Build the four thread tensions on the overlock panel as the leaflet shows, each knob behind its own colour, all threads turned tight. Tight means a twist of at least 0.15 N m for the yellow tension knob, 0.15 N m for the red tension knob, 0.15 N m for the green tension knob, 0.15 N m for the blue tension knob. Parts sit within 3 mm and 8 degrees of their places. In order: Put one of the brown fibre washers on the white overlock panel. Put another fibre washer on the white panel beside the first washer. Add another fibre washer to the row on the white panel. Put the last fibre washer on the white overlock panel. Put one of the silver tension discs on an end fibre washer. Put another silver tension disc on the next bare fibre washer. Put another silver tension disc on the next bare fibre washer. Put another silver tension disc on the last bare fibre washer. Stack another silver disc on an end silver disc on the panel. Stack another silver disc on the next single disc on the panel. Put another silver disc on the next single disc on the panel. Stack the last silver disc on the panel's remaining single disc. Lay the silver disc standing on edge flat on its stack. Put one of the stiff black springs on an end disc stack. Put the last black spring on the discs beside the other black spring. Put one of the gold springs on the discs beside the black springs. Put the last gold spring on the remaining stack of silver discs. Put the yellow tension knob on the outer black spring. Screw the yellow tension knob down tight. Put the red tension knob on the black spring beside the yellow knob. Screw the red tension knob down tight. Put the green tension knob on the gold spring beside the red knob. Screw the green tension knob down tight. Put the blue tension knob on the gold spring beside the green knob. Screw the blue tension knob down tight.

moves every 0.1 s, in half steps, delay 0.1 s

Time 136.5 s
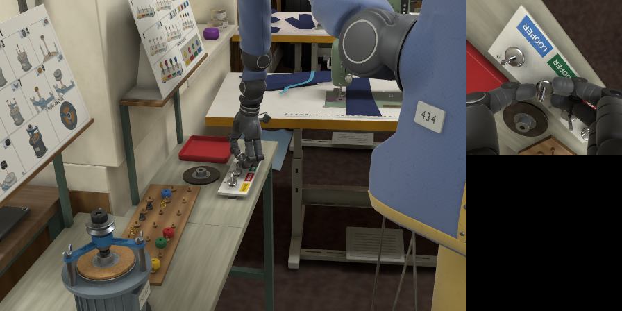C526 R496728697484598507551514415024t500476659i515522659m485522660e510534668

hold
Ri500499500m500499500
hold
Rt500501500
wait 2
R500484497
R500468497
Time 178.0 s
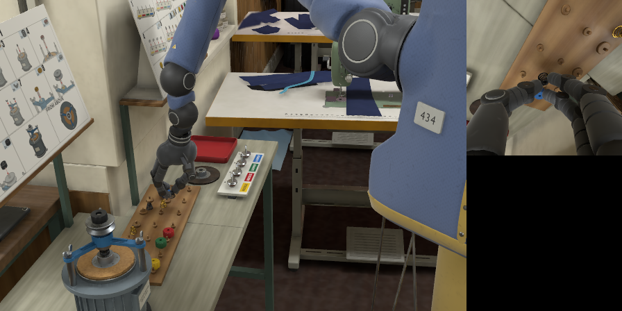C526 R448717641476595521411488456002t500486677i515514679m485507676e503538667

R594476562499442499500i500490496
R594478562499442499500
R591478559497448500500
R586480556497454500500
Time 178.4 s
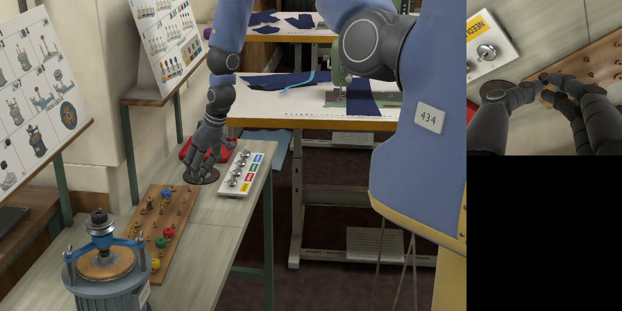C526 R468712653470595509438488422000t500487676i515514679m485505676e517523666

R571484548497466500500
R559488540500476500500
R541502525500486500500
R522512512499494499500t500505497i500491496m500501500
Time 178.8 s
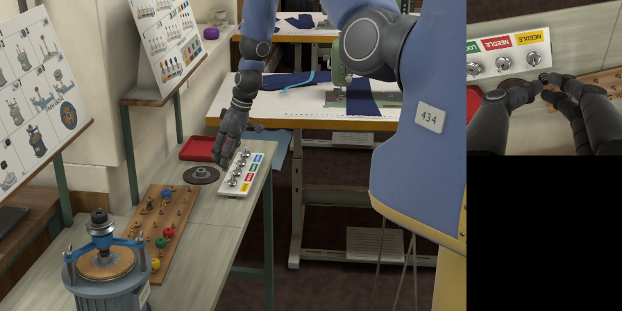C526 R486709665469595499463487408000t500487676i515514679m485505675e527517666

R510510504t500503499i500493497m500503501
Rt500502499
Ri500494498m500503501
hold
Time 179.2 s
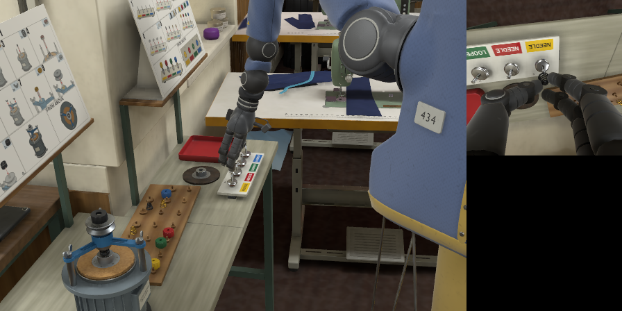C526 R488711666469595498464487408002t500486677i515514678m485507676e527518667

hold
hold
R499500499501498501500
hold
R500498497500500500500
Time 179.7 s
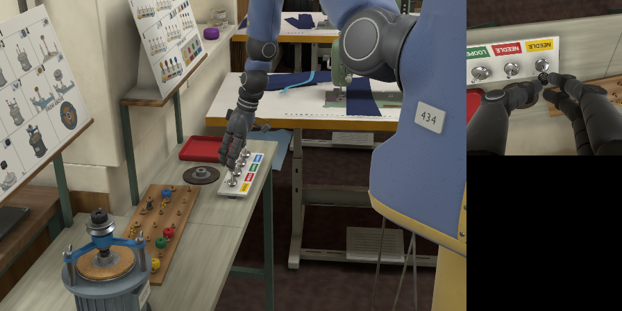C526 R487711666469595498465487407003t500486677i515514679m485508677e527519667

hold
hold
R501502499
R501508499
R501510499
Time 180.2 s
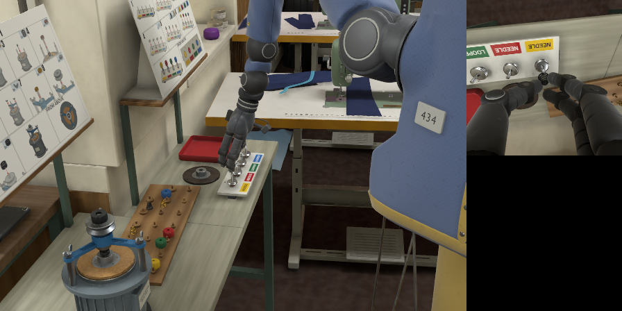C526 R487712666469595498465487407003t500486677i515514679m485508677e526520667

R501506499
R500504497
R500506497
R501508499
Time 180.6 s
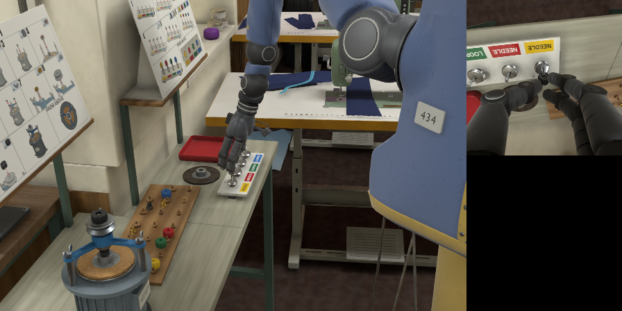C526 R487714666469595498465487407003t500486677i515514679m485508677e525522668

R501510499
R501512499
R501514499
R501516499
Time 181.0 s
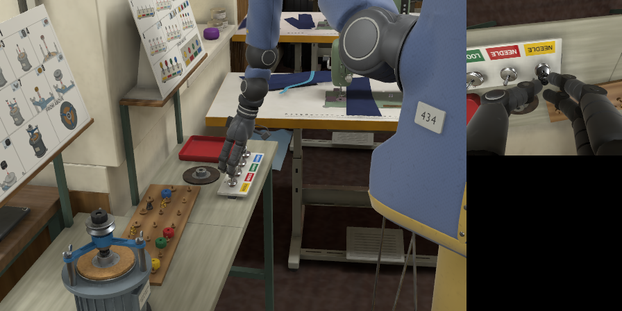C526 R487718666469595498465487407003t500486677i515514679m485508677e523525669

R501516499
R500510497
R500504497t500503499i500496498
Rt500501500i500498500
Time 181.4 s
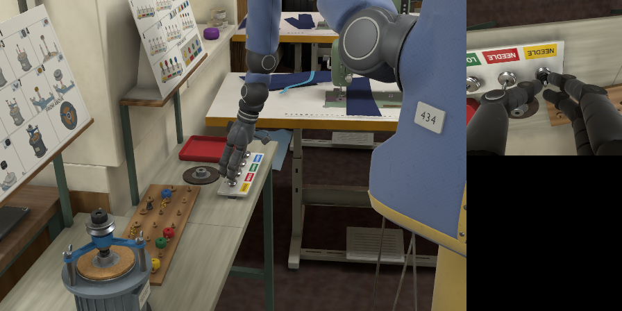C526 R487720666469595498465487407003t500486677i515514678m485508677e522527670

Rt500499500i500501500m500501500
Rt500498500i500502500m500503500
Rt500497500i500503500m500504500
Rt500496500i500504500m500505500
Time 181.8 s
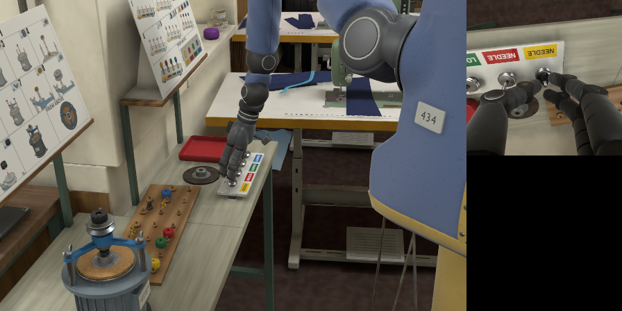C526 R487721666469595498465487407007t500484677i515516679m485510676e522528671

Rt500495500i500505500m500508501
Ri500503499m500507501
hold
Rm500503501
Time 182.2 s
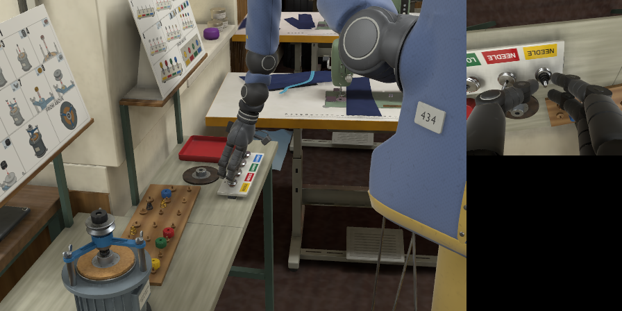C526 R487721666469595498465487407017t500479677i515520678m485518677e522528671

hold
hold
R501488499
R501476499i500499500
R500466497
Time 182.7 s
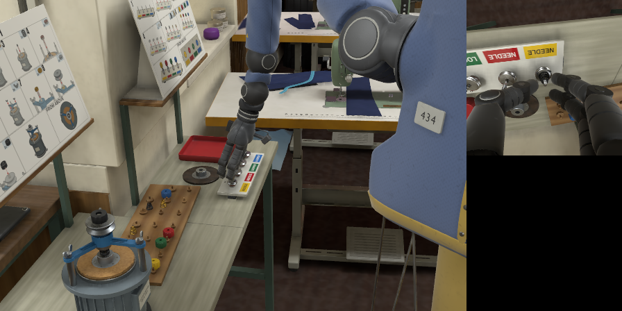C526 R487719666469595498465487407019t500479677i515520678m485519678e522527670

R497462494
R480466488500498503500
R458476480499494504500
R430494468498488507500
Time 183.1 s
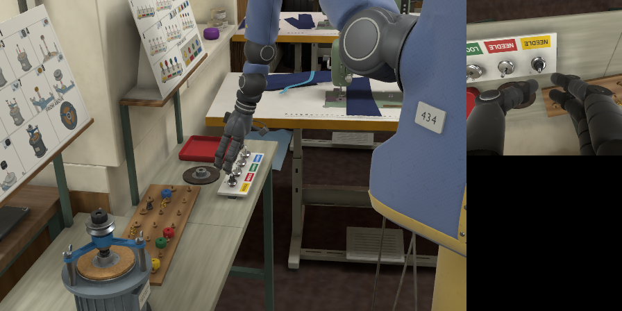C526 R484712664468595498466486407018t500479677i515519678m485519678e525520668

R407508459498482513500e480538517
R399514453498480516500e478550521
R399514453497478517500
R399512453497476517500
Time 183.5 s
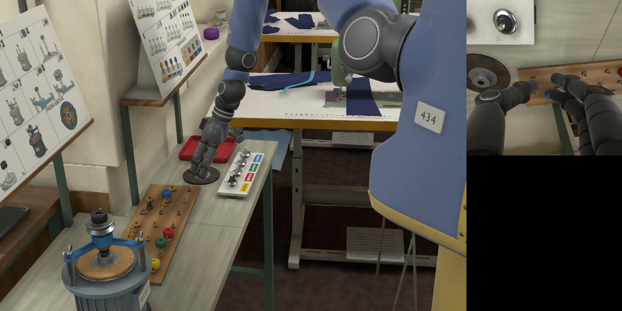C526 R463714656460591492480483404018t500479677i515519678m485519678e522525669

R399512453496476518500
R406512455496478515500
R413512459496482513500
R421510465497486511500
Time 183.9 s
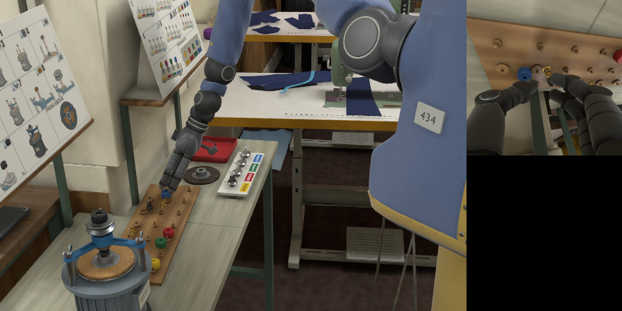C526 R441717646453586481500478402018t500479677i515519678m485519678e516536672

R440510472497490508500
R462514481497494506500
R482518490
R494510497
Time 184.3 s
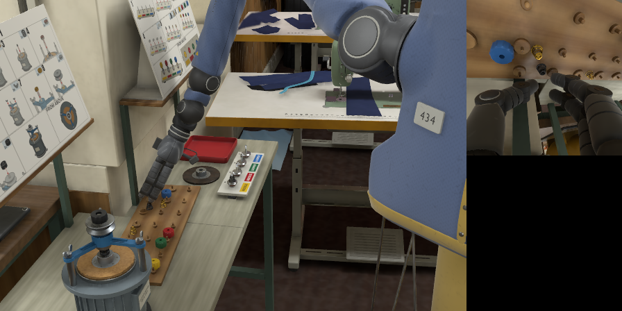C526 R429721640450583476508476403018t500479677i515519678m485519678e510545673

R501502499
hold
hold
hold
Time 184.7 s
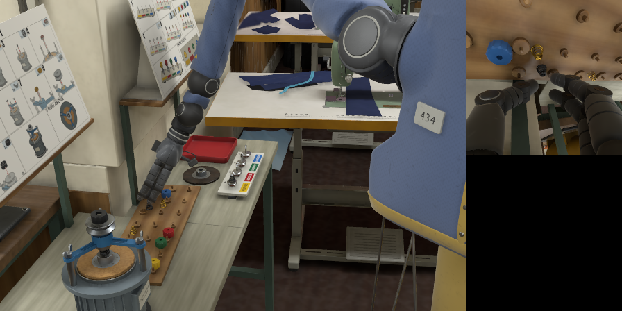C526 R428722640450583476507477403018t500479677i515519678m485519678e509546673

hold
hold
R504496499
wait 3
R499504499
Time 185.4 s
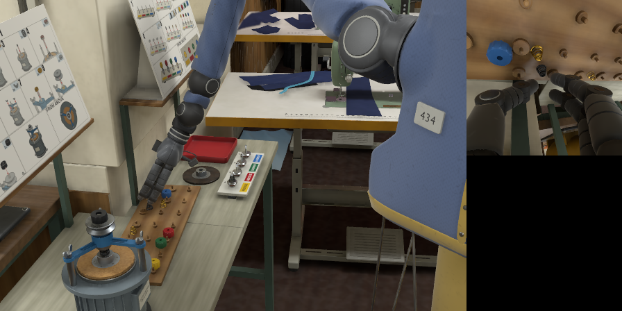C526 R429722640450583476507477403018t500479677i515519678m485519678e509546673

R497512497
R499514496
R501512499
R501508499
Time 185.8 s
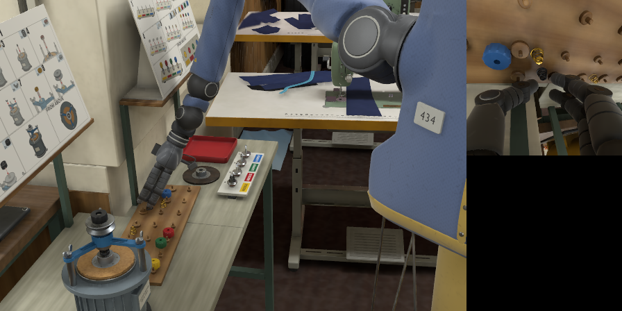C526 R428725640450583476507476403018t500479677i515519678m485519678e508548674

R501506499
R501504499
R503502500
hold
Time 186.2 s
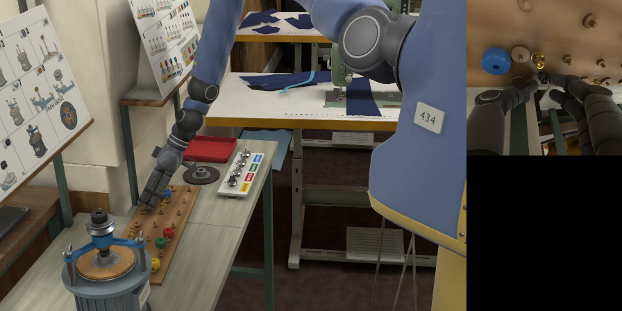C526 R428726640450583476507477403018t500479677i515519678m485519678e507550674

R501500499t500505500i500496500m500495500
hold
Rt500505500i500496500m500495500
Rt500506500i500496500m500495500
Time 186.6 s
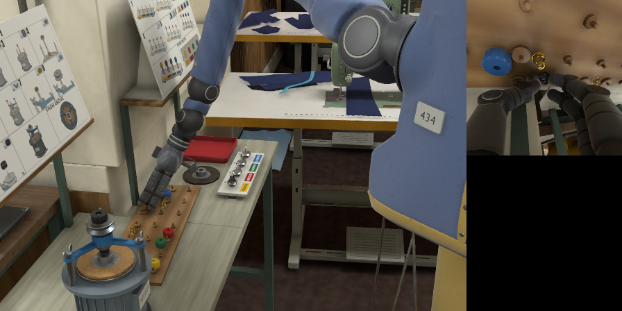C526 R428727640450583476507477403010t500483677i515516678m485515678e506550674

Rt500506500i500496500m500495500
Rt500501500i500501500m500495500
Rt500499499m500495500
Rt500504498i500497499m500499499
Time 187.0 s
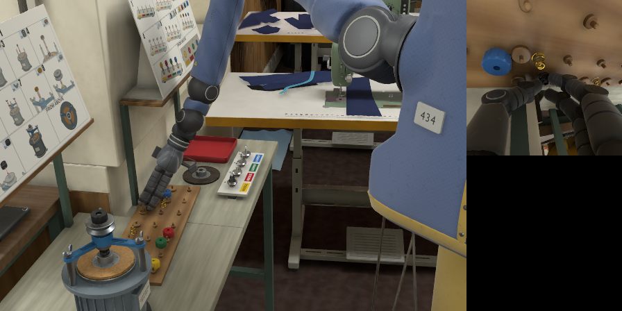C526 R428727640450583476507477403006t500485677i515516678m485510678e506550674

Rt500508497i500493498m500497498
Rt500511496i500491497m500496497
Rt500508497
Rt500504499i500493498m500501500
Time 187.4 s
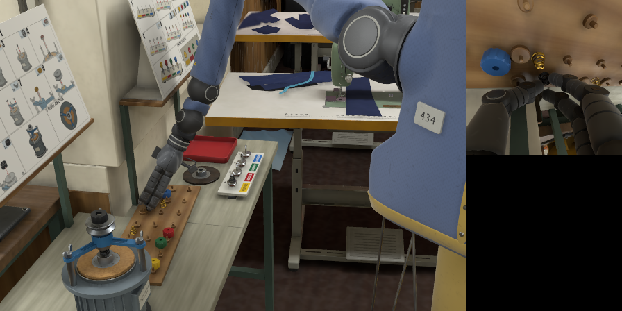C526 R428727640450583476507477403000t500488676i515516678m485506676e506550674

Rt500502499i500494498
hold
Rt500503499
R501496499m500501501
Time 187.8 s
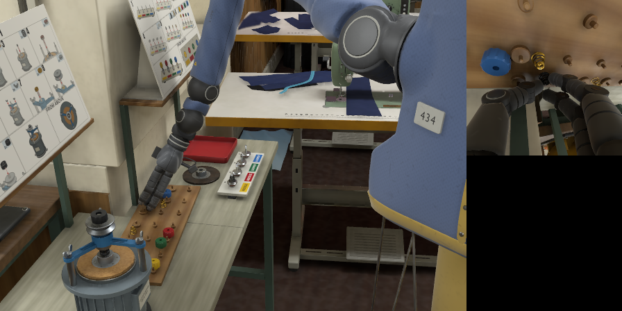C526 R428727640450583476507476403002t500487676i515516678m485507676e506550674

R501492499
R501486499
R503482500
R511476506
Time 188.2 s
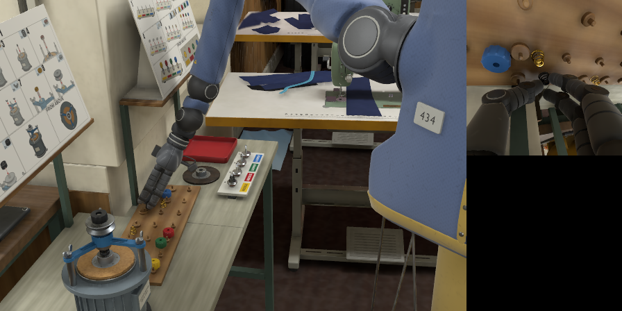C526 R428725640450583476507477403002t500487676i515516678m485508677e507549674

R527468516
R550466532
R574474548e528472503
R591478559i500493498e534474506
